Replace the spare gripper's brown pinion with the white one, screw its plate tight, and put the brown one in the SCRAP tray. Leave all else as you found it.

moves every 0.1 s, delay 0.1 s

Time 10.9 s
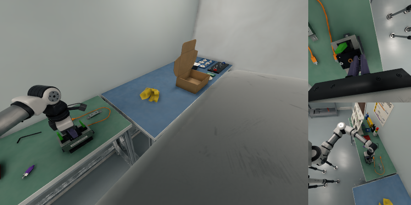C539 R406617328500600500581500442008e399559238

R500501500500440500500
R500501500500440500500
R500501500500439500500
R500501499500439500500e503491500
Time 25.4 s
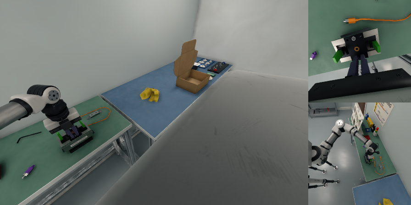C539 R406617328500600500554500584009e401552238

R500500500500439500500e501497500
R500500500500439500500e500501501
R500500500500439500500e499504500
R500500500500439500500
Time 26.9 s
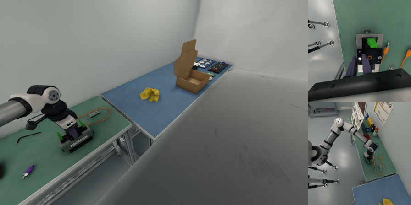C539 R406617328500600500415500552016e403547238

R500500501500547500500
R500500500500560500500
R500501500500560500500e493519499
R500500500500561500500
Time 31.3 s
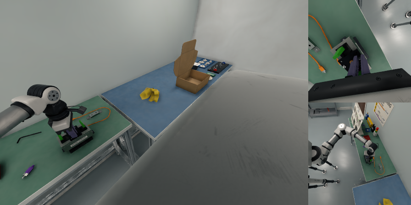C539 R406617328500600500555500417009e398564238

R500500500500439500500
R500500500500439500500
R500500500500440500500
R500501500500440500500e503489499
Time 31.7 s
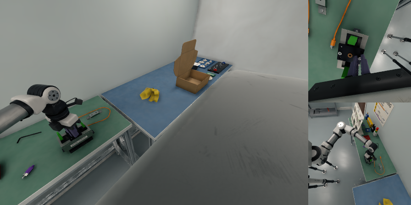C539 R406616328500600500600500496009e399557238

R500501499500439500500
R500501499500439500500
R500501499500439500500e503490500
R500501500499440500500e500500501
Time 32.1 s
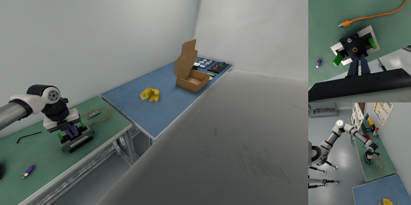C539 R406616328500600500577500564009e401553237

R500501500499440500500e500500501
R500501500500440500500e501498500
R500501500500439500500e499502499
R500501499500439500500
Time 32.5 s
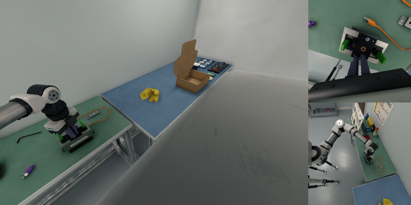C539 R406616328500600500494500600009e401553237

R500501500500439500500e501497500
R500501500499439500500e499503501
R500501500499443500510
R500501500500463500507
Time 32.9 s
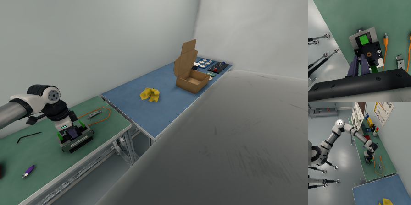C539 R406617328500600500422500563009e401552238

R500501500500485500500
hold
hold
R500500500500500500500
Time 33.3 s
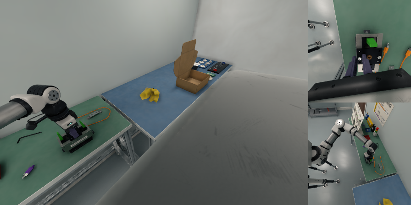C539 R406617328500600500415500552016e401551238

hold
hold
hold
R500500500500523500500
R500500500500545500500e495515500
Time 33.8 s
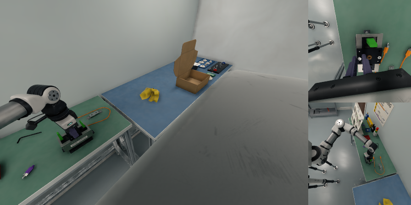C539 R406617328500600500415500553016e401552238

R500500500500558500500
R500500500500559500500
R500500500500559500500
R500500500500559500500
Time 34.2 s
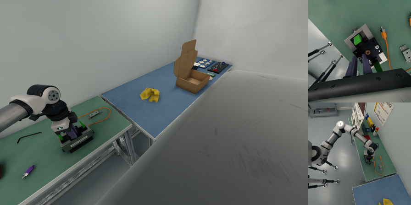C539 R406617328500600500477500597016e399558237

R500500501500559500500
R500501500500559500500
R500500500500558500500
R500500500500558500500
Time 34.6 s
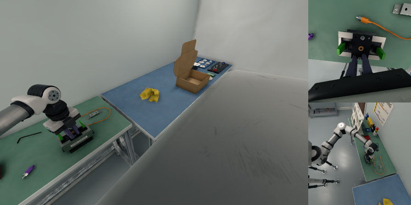C539 R406617328500600500555500583016e398563238

R500500500500559500500e497515500
R500500500500559500500
R500500500500559500500
R500500501500559500500
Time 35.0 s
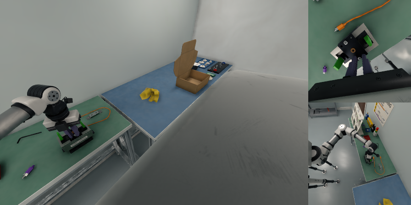C539 R406617328500600500598500518016e397568238

R501500500500559500500
R500500500500559500500
R500500500500559500500
R500500500500558500500
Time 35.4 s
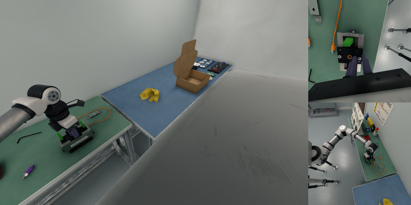C539 R406617328500600500580501440016e397571238

R500500500500558500500
R500500500499559500500
R500500500499559500500e500500501
R500500500500559500500e501493500
